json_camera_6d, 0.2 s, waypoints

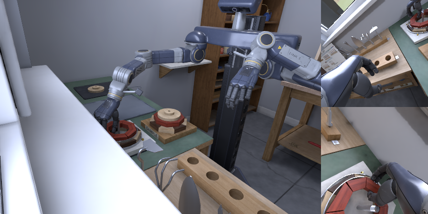R -205 104 834, -4 91 42, -51 34 -79, 32, tips 14 23 124, 23 70 125, 6 70 125, -10 41 60, -22 40 54. L 272 -13 765, -4 91 42, 67 -29 69, 30, tips 15 -24 124, 24 -69 125, 7 -70 125, -10 -40 66, -22 -39 59. Base. Camera 533, 4 -91 -42
{"right": {"position": [-0.205, 0.104, 0.834], "rotation": [0.858, 0.244, -0.453, -0.513, 0.342, -0.788], "gripper": 0.032, "thumb": [0.014, 0.023, 0.124], "index": [0.023, 0.070, 0.125], "middle": [0.006, 0.070, 0.125], "ring": [-0.010, 0.041, 0.060], "little": [-0.022, 0.040, 0.054]}, "left": {"position": [0.272, -0.013, 0.765], "rotation": [-0.745, -0.308, 0.591, 0.666, -0.290, 0.687], "gripper": 0.030, "thumb": [0.015, -0.024, 0.124], "index": [0.024, -0.069, 0.125], "middle": [0.007, -0.070, 0.125], "ring": [-0.010, -0.040, 0.066], "little": [-0.022, -0.039, 0.059]}, "base": [0.000, 0.000, 0.000]}

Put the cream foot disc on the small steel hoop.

{"right": {"position": [-0.205, 0.104, 0.834], "rotation": [0.858, 0.244, -0.453, -0.513, 0.342, -0.788], "gripper": 0.032, "thumb": [0.015, 0.023, 0.124], "index": [0.023, 0.070, 0.125], "middle": [0.007, 0.070, 0.125], "ring": [-0.010, 0.041, 0.062], "little": [-0.022, 0.040, 0.057]}, "left": {"position": [0.272, -0.013, 0.765], "rotation": [-0.745, -0.309, 0.591, 0.666, -0.290, 0.688], "gripper": 0.030, "thumb": [0.015, -0.025, 0.124], "index": [0.024, -0.070, 0.125], "middle": [0.007, -0.070, 0.125], "ring": [-0.010, -0.040, 0.066], "little": [-0.021, -0.039, 0.059]}, "base": [0.000, 0.000, 0.000]}
